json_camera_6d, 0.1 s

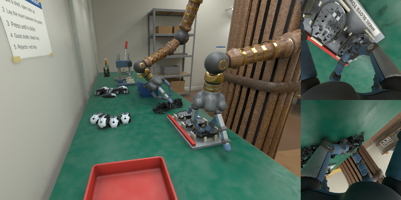R 121 -28 1049, 67 66 33, 73 -67 -15, 23, tips 0 -21 179, 146 0 157, 0 21 179, -146 0 158. L 235 125 644, -1 92 40, 97 -9 23, 15, tips 0 18 179, 140 0 163, 0 -17 179, -140 0 163. Camera 401, -1 -94 -35
{"right": {"position": [0.121, -0.028, 1.049], "rotation": [-0.123, -0.339, 0.933, 0.728, -0.670, -0.147], "gripper": 0.023, "thumb": [0.000, -0.021, 0.179], "index": [0.146, 0.000, 0.157], "middle": [0.000, 0.021, 0.179], "ring": [-0.146, 0.000, 0.158]}, "left": {"position": [0.235, 0.125, 0.644], "rotation": [-0.243, -0.391, 0.888, 0.970, -0.090, 0.226], "gripper": 0.015, "thumb": [0.000, 0.018, 0.179], "index": [0.140, 0.000, 0.163], "middle": [0.000, -0.017, 0.179], "ring": [-0.140, 0.000, 0.163]}}

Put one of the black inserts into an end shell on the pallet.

{"right": {"position": [0.121, -0.028, 1.049], "rotation": [-0.123, -0.339, 0.933, 0.728, -0.670, -0.147], "gripper": 0.023, "thumb": [0.000, -0.022, 0.179], "index": [0.146, 0.000, 0.157], "middle": [0.000, 0.022, 0.178], "ring": [-0.146, 0.000, 0.157]}, "left": {"position": [0.236, 0.133, 0.646], "rotation": [-0.235, -0.391, 0.890, 0.972, -0.088, 0.218], "gripper": 0.012, "thumb": [0.000, 0.016, 0.178], "index": [0.140, 0.000, 0.162], "middle": [0.000, -0.015, 0.177], "ring": [-0.140, 0.000, 0.163]}}
